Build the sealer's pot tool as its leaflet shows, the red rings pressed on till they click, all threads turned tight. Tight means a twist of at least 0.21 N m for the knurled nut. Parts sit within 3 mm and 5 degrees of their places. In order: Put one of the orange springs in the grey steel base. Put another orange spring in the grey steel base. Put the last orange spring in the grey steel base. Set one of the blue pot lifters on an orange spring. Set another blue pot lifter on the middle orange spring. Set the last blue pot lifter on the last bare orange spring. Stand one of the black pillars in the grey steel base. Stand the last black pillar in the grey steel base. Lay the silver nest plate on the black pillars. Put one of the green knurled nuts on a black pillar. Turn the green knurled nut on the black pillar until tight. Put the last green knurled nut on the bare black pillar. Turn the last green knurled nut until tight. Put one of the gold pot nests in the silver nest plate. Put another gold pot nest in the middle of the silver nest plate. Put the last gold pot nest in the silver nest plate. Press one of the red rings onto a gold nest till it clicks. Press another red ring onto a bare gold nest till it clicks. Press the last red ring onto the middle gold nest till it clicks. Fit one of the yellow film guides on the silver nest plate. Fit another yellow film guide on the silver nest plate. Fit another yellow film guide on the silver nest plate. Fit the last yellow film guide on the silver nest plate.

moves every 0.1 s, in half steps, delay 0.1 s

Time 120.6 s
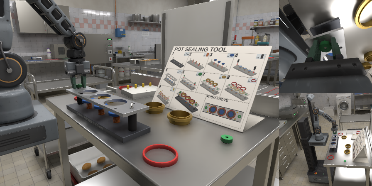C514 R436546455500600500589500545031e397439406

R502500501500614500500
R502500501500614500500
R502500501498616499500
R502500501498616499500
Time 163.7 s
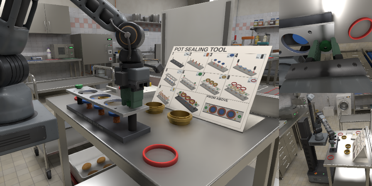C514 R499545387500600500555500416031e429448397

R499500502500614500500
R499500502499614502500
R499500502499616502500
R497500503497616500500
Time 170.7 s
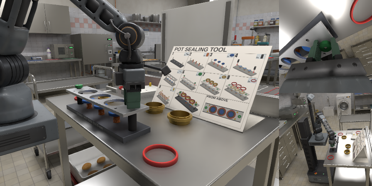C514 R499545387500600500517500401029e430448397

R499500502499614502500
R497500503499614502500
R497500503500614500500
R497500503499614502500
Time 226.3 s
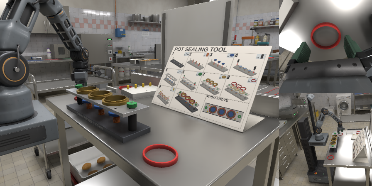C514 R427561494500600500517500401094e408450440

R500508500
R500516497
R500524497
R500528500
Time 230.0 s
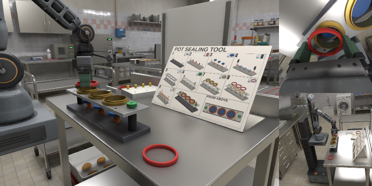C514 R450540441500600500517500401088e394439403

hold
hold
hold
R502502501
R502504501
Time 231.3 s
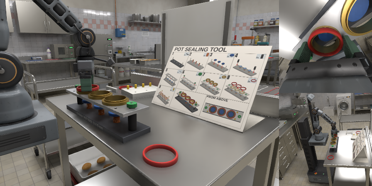C514 R451544440500600499516499401088e397439404

hold
R500504500
R500510500
R500514500
R500520500
R500522500
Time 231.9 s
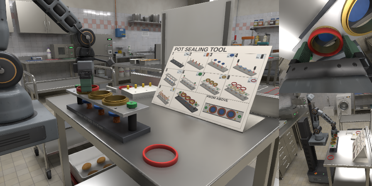C514 R451544440501600500516499401088e397439404

R500522500
hold
hold
R500514500
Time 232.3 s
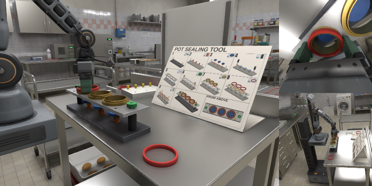C514 R451544440501600500516500401088e398439405

R500508500
R500502500
R500498500499498502510
hold
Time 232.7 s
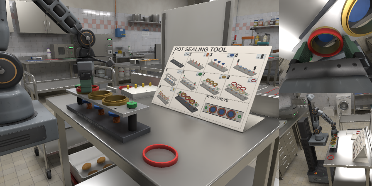C514 R451544440500600500516500401088e397439404

R500498500500500500500
hold
hold
hold
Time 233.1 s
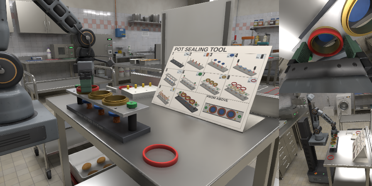C514 R451544440500600500516500401094e397439404

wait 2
R500486500
R500472503
R504464511
R507468525500498497500
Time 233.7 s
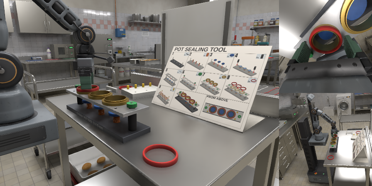C514 R451540440500600500517500401094e395439403

R515484550500494494500
R522500572502492491500
R529508592504492490500
R531506601504492490500
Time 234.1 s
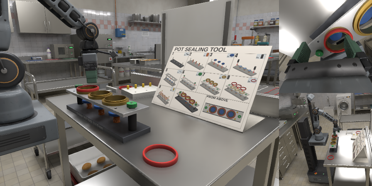C514 R455538455506600501521499402094e401440408

R530506606503492487500
R530510606503490487500
R530516606505490488500
R533520605505490488500
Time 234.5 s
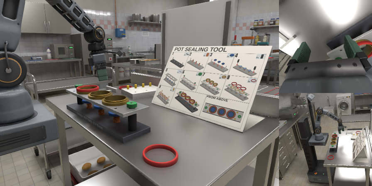C514 R461540477514599503528499404094e410443421

R533520605505492488500
R531518604505492488500
R531518604505490488500
R531520604505490488500
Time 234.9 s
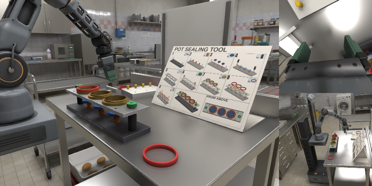C514 R467543496521598506533499406094e416448432

R530522606506490487500
R531522604506490487500
R531524604506490490500
R531526604506492490500
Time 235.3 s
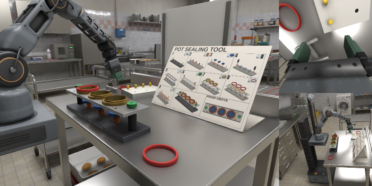C514 R474548521529595512540499409094e422462450

R531528604508492488500
R531530601506490487500
R531532598505490488500
R529534592506492490500
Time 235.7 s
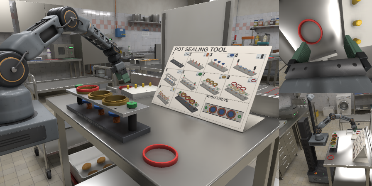C514 R479554540535592517545499411094e425474460

R522528572507494492500
R516520551504494495500
R510512528503496497500
R505508512
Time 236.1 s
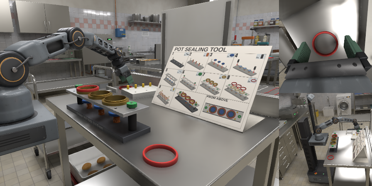C514 R483559554538590521549499413094e428495470

hold
R502500501501500498500
hold
hold
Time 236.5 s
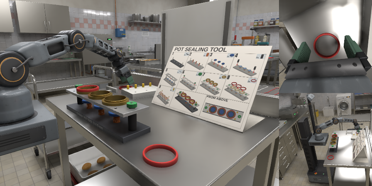C514 R483559555538590521549500413094e428496470

R497506500
R494516500
R494526500
R497528500
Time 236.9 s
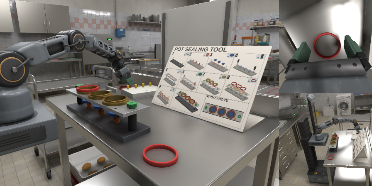C514 R482562555538590522549500413094e428496470

R500526500
R500520500
R500510500
hold
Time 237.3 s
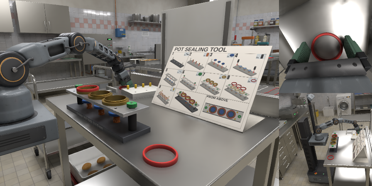C514 R482567555538590522549500413094e428499471

hold
R500500500500500500484
hold
hold
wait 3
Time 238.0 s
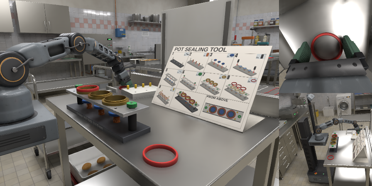C514 R482567555538590522549500413088e428499471

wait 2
R500490500
R500478497
R500462484500502500500
R500452466
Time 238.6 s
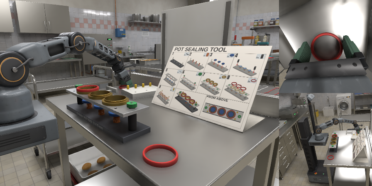C514 R482565555538590522549500413088e428497470

R503448436500504500500
R504450410500506500500
R503456396499508502500
R502462393499508502500
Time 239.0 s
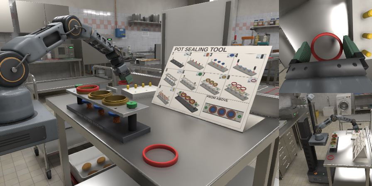C514 R483553540539590521546500411088e426473459

R504470389499508502500
R503478386499508502500
R503484386498508499500
R503484386498508499500
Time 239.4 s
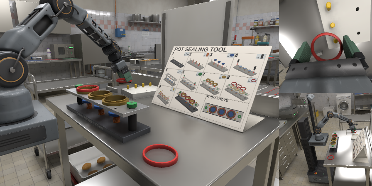C514 R483548517540590519542500409088e423458445

R505484385499508502500
R505484385499508502500
R505486385499508502500
R503484386498508499500
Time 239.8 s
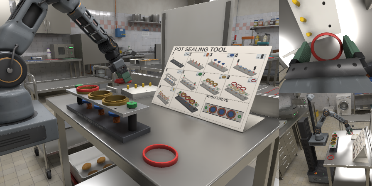C514 R484545496541590517537500407088e420451434

R503484386500508500500
R503484386499508502500
R505484385499508502500
R505482385498508499500
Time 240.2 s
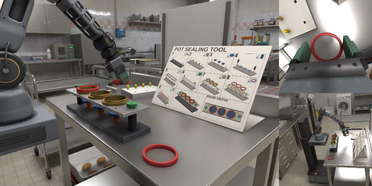C514 R485541469542590514532500405088e413443417

R502484385498508499500
R503486386499508502500
R505490385499508502500
R505492385499508502500
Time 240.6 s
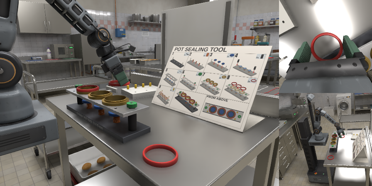C514 R486538448543590512527500404088e407441409

R503496384500508500500
R505498385500508500500
R506502386500508500500
R505502393497508500500
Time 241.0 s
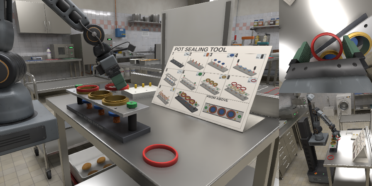C514 R487537421543590510521501402088e400439403

R504504413497506500500
R504504437500504500500
R503504463
R502502483
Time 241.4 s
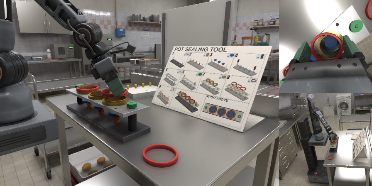C514 R487538404543590508517500401088e400439402

hold
R501500498
hold
hold
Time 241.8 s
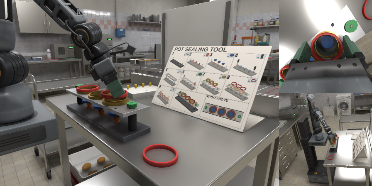C514 R487538403543590508517500401088e400440402

hold
R503502500
R504506501
R504508501
R502510501
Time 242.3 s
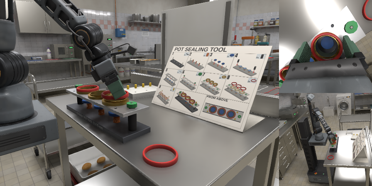C514 R488539403543590508517500401088e401440402

R500510500
R500510500
R500508500
hold
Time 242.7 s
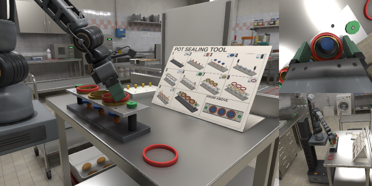C514 R488541403543590507517500401088e403440402

hold
R500500500
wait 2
R500504500
R500510500
R500514500
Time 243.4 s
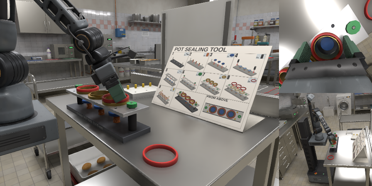C514 R488542403544590507517500401088e404440402

R499518502
R499520502
R499522502
hold
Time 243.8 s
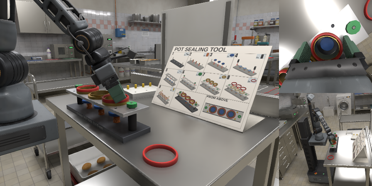C514 R488542403544589507517499401088e404440402

hold
R499516502
R499510502
R499504502
R499500502500502503510
hold
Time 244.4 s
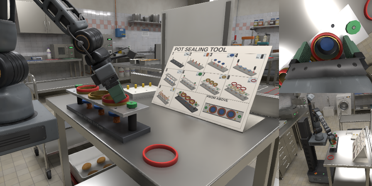C514 R488542403544590507517499401088e404440402

R500498500
hold
hold
hold
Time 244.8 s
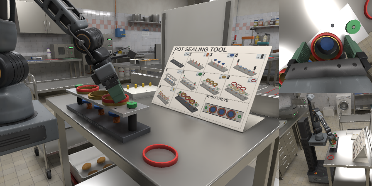C514 R488542403543590507516500401094e404440402

R500488500
R501474498
R505464491499502502500
R511468481499504504500
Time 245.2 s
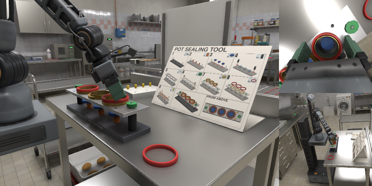C514 R488538403543590507516500401094e401440402

R523484462499508510500
R533502444498512517500
R544510427499516520500
R548512417499518523500
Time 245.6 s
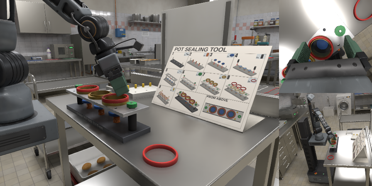C514 R494536394535594503510500400094e409441400

R549512413499518526500
R552512413499518526500
R551520414499518523500
R547530419500518521500
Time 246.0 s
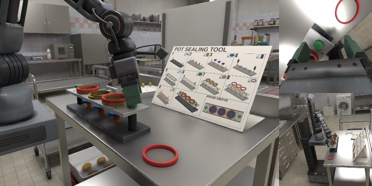C514 R503538378520598500498500400094e423445395

R544546425501516520500
R542558433503514518500
R533568447501512514500
R521570463499510510500
